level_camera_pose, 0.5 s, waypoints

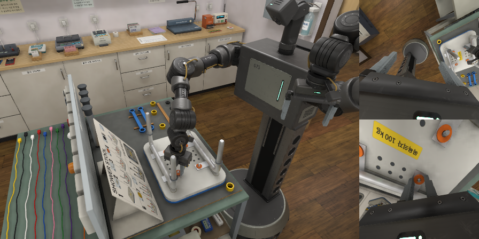R -12 811 679, 0 100 0, 90 0 -44, 26. L 385 439 574, 0 100 0, -96 0 29, 110. Base. Camera 876, 0 61 79, 100 1 0
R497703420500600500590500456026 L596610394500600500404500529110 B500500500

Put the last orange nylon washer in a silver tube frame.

R497705420500600500590500456001
